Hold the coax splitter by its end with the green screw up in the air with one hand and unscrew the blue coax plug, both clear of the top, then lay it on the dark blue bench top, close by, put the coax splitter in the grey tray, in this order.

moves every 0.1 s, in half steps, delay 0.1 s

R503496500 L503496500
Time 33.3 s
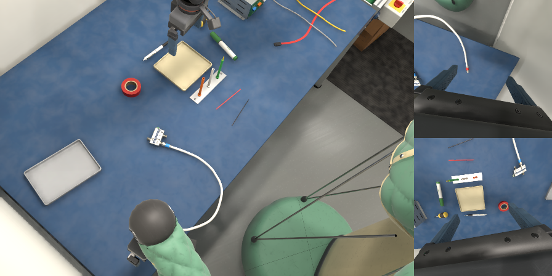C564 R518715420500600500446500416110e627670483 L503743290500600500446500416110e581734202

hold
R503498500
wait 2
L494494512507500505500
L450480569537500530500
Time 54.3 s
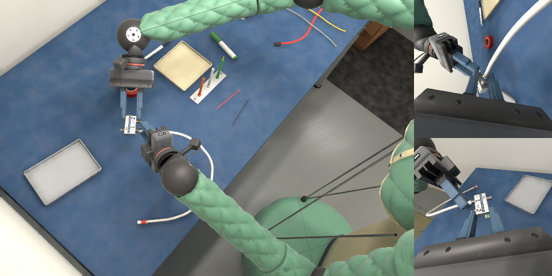C564 R484741371502562422400507503029e603687452 L493742365457552574504583444020e618764263

R500476497557496498500e446398484 L501498492442502501480
R502484499534498498500 L502498496466502502500
L503496500486502501500
hold
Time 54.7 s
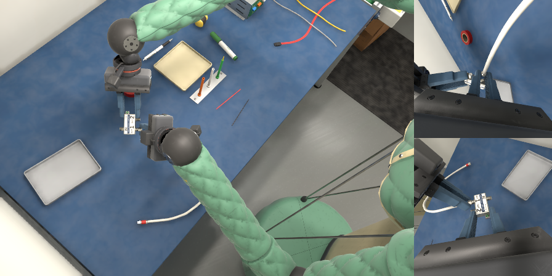C564 R484738371505587451400507503029e593662454 L493742364457574551501557418012e601761263

L505498503
R506500501482500499500 L504498505517500499500
R506510501454502501500 L504496505546498496500
R506518501433504503500 L504494505567496497500
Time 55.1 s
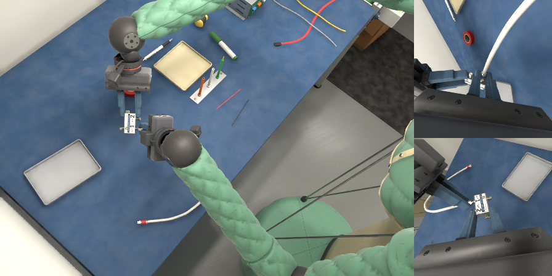C564 R484738371505581442400508503029e594664454 L493742364457570557502564423011e602762263

R506520498426506503500 L505490506574494499500
R508522494428506504500e532624451 L505488503570494500500
R506522488434506504500 L503490500567494500500
R503518487448506503500 L500488500557494500500
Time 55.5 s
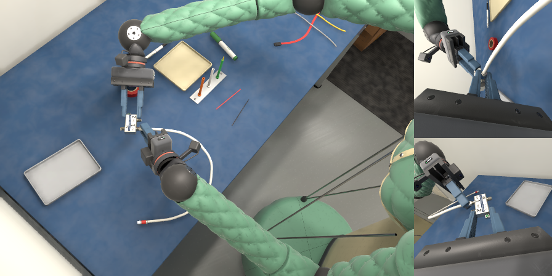C564 R485742372501540408400507502029e605691451 L493741365456534583506593465011e621764262

R504516489463504502500 L502490499541496500510
R504510492478502502500 L501490502524498501500
hold
hold
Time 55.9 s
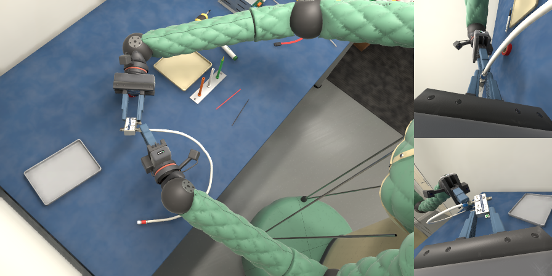C564 R485745370499517401400507503029e608705442 L493741364454513588507599489021e629764262

hold
R503492500520498499500 L504496502483502501500
R503482503551496500500 L504500502450504502500e450500505
R501474507573494498500 L503500500430506502500
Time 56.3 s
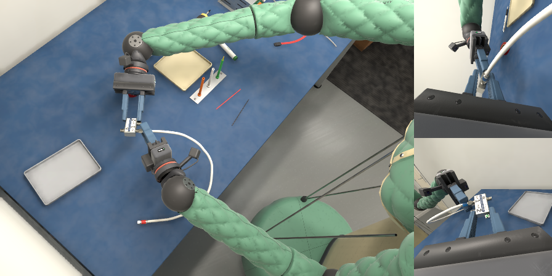C564 R485745370500527404400507503029e607703443 L493741365455521587507598480021e627764262

R501470504583494498500e445358544 L502500499420506503500
R501470502584494499500e434346523 L501502494418506504500
R500474500570494498500 L501500494431504504500
R502478499550496498500 L501498494450502502479
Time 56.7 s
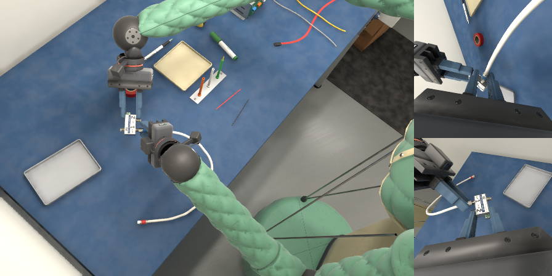C564 R484739371504576436400507503029e598674455 L493742364457565563502571429021e610763261

R503484500528498500500 L503498497472502500500
hold
hold
R504494502494500499500 L505496503503500500500
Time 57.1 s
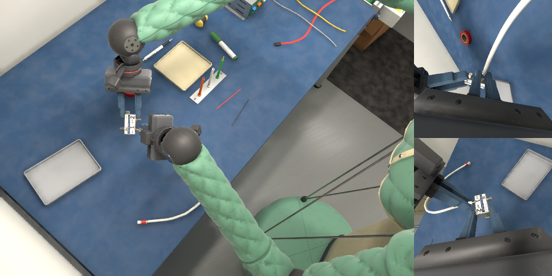C564 R484738371505587451400507503029e593661454 L493742364457575551501557418010e600761262

R503502500472500500500 L504496505524500498500
R503512500447502501500 L504496505553498499500
R504522499430506502500 L505496506570496498500
R507520497426506503500e542636463 L505490506573494498500
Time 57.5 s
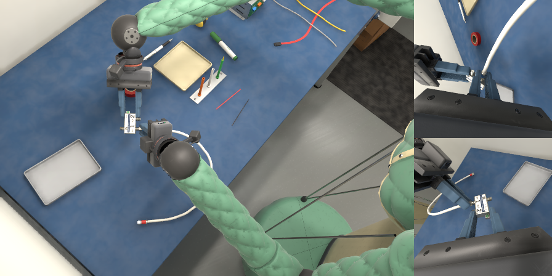C564 R484740372504570429400508502029e597672455 L493742364457560568504576435010e608763261

R507520492431506504500e531620446 L505488503570494500500
R504522486438506503500e519606434 L503488500564494500500e557504508
R503518485451504503500e508580437 L502488499551496500500e534504511
R503514487467504504500e500552449 L501490502538498500500e515502509
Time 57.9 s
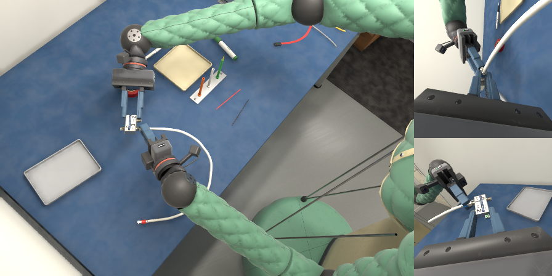C564 R485744372500528404400508502029e606698447 L493741364455524586507597477010e625764261

R504508492484502503500 L503490503521498501500e502500506
R505504493 Le493500508
hold
hold
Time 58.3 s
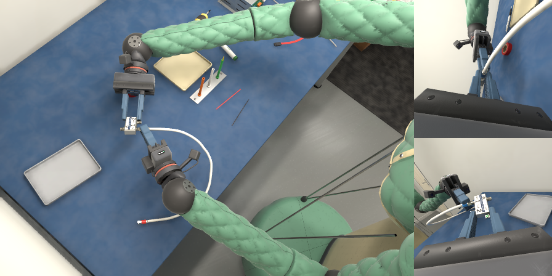C564 R485745371499516401400508502029e607705442 L493741364453513588508599489010e629764261

R503502495504502502500 L501490504503500500510
hold
hold
hold
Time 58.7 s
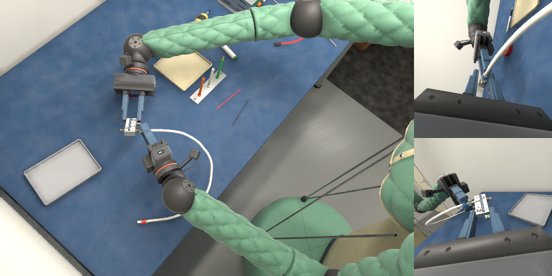C564 R485745370498517401400507503029e608705442 L493741364453513588508599490021e629765262

R503496500506500501500 L503494500498502501500
R503490503530498499500 L504498505471504503500
R502480506558496499500 L504500505441506504500e440498505
R502472506577494500500 L504502502426506503500
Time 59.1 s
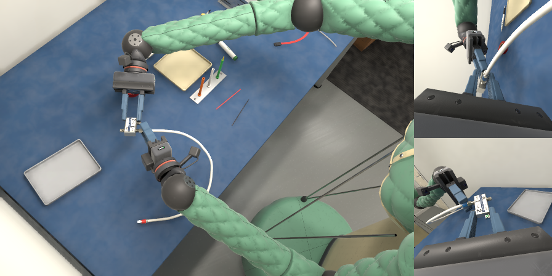C564 R484744371499532405400508503029e607702445 L493741365455526586506597475021e626764261

R503470503586492498500e446378525 L502504499418506504500
R501470502577494497500 L501502494424504502500
R500476497562496497500 L501500492439504501500
R502482499540496499500 L502500493459504500500
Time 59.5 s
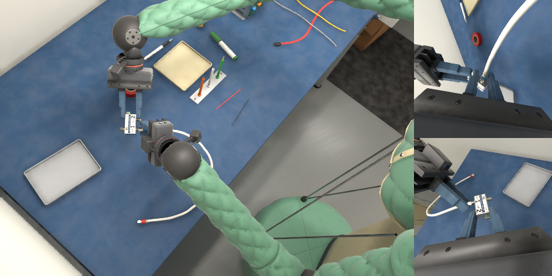C564 R484739371504578438400507503029e599676454 L493742364457566561503569427020e608762261

R503486500521498501500 L503498497477502500480
R504492502510500500500 L505498503490500500500
L505496503
hold
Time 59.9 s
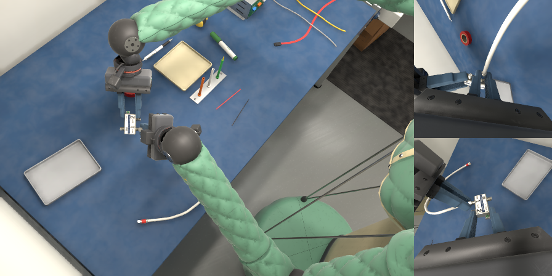C564 R484738371505587451400507503029e594666453 L493743364457575551502557418010e600761261

R501494502497500500500
R501500502480500501500 L504498502517500499500
R503510503454502501500 L504496505546498499500
R505518503434504501500 L505494506566496499500
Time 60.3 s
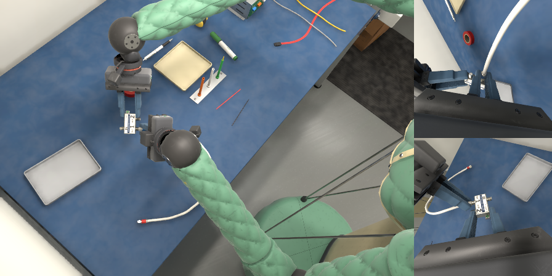C564 R484738371505581442400508503029e595668454 L493742364457570557502564423010e601761261

R507520499426506503500 L508488507574496499500
R506522495427506505500e534622450 L507486505573494498500
R504522489434506504500 L504486502567494500500
R503520487448506503500 L500488500557496500500
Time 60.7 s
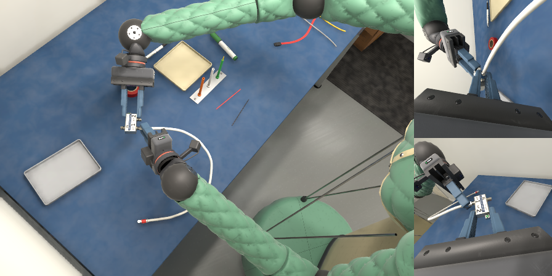C564 R485742372501540408400507502029e605694450 L493741365456534583507594465010e620764261

R503514487466504502500 L502490499541496500510
R504510489481502502500 L503490500524498501500
hold
R503502497500502503500 L503490503506500501500
